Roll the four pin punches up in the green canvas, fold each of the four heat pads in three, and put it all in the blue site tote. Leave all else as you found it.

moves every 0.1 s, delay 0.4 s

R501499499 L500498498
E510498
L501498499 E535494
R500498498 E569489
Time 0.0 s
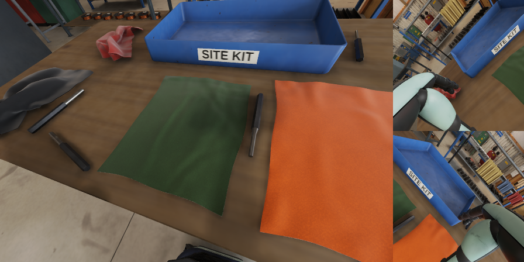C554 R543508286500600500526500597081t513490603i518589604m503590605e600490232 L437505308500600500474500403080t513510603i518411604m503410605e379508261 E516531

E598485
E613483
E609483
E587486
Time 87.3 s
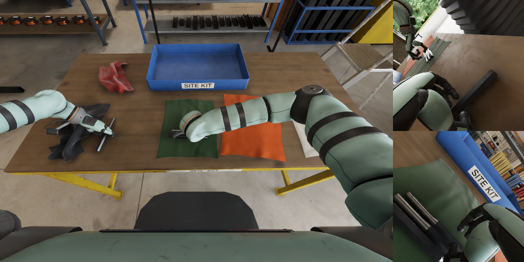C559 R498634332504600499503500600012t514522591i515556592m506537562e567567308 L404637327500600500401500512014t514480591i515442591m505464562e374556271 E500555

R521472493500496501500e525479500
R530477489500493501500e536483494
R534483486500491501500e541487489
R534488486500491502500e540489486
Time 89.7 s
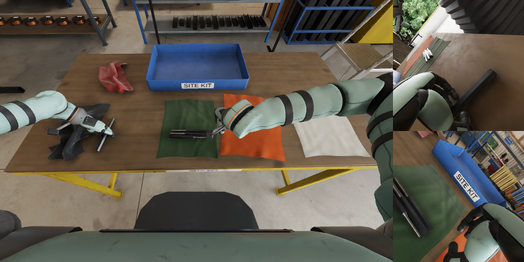C559 R519614324500600500484500599012t514522591i515556592m506537563e596552302 L404638327500600500401500512014t514480590i514442591m505464562e373556272 E500555

hold
Lt500495500i500504501
L501499499
Li500505500
Li501505500
Lt500503500i501505500
Li501505500
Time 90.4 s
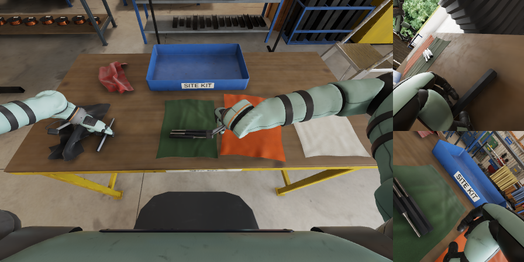C559 R519614324500600500484500599012t514522591i515556592m506537563e596553302 L404638328500600500401500512012t514478591i514443591m505464562e374556272 E500555

Li500505500
Li500502500
Lt500497499i500501499
L500499499t501494498i501503498m500500498
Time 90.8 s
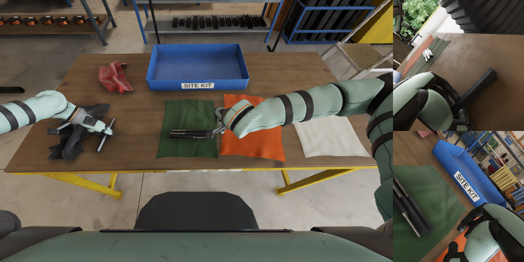C559 R519614324500600500484500599012t514522591i515556592m506537563e596552301 L404638327500600500401500512007t514476591i515449591m505464562e374556272 E500555

Lt501492497i501505497m500500497
L501499499t501494498
Lt501494499i501506498m500500497
L501499499m500500497
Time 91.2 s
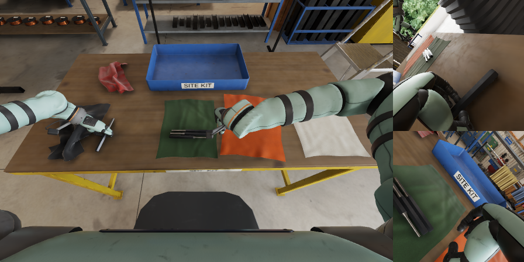C559 R519614324500600500484500599012t514522591i515556592m506537563e596552301 L404638327500600500401500512007t514477590i515451591m505464562e373556272 E500555

Lt500494498
Lm500500497
hold
hold
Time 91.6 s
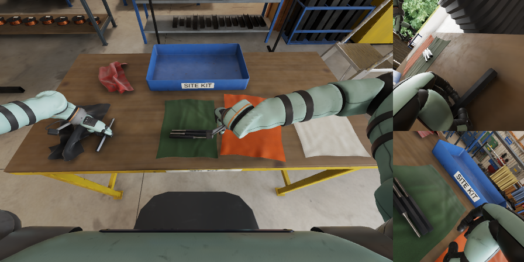C559 R519614324500600500484500599012t514522591i515556592m506537563e596552301 L404638327500600500401500512004t515474590i516452591m505464558e374556272 E500555

Lm500499498
hold
hold
hold
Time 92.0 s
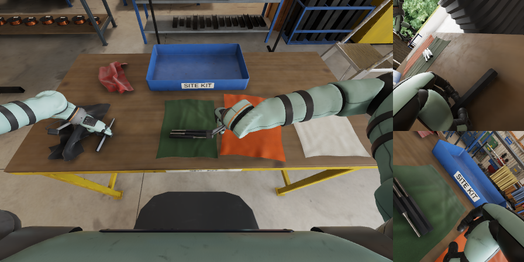C559 R519614324500600500484500599012t514522591i515556592m506537563e596553301 L404638327500600500401500512003t515474590i516452591m505464555e374556272 E500555

L501499499
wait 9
L501497499
L501495499
L501493499t501494498i501508497m500499499
L501491499
L501490499t501493497
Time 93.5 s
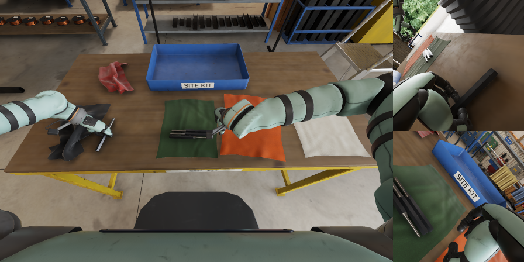C559 R519614324500600500484500599012t514522591i515556592m506537563e596552301 L404638327500600500401500512004t514474590i516452591m505463553e374556272 E500555

L501489499
L501487499
L501488498
L501492498
